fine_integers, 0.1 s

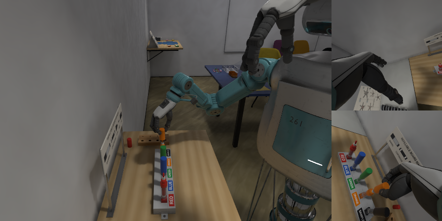R 440 -414 1005, -1 -6 -100, 100 -2 -1, 17, tips 15 31 124, 23 63 125, 6 64 125. L 472 28 1383, 0 0 -100, -100 0 0, 96, tips 15 12 123, 21 -106 124, 4 -106 125. Base. Camera 834 252 1465, -48 -77 -43, -85 53 -1
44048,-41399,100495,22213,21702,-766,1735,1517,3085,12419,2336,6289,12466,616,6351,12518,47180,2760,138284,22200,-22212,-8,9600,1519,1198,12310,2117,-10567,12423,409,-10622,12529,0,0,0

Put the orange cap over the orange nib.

43951,-41381,98996,22226,21650,-813,265,1611,4140,12117,2253,5799,12314,558,5791,12241,47181,2749,138278,22200,-22213,-10,9600,1519,1198,12310,2117,-10567,12423,409,-10622,12529,-17,-14,-4
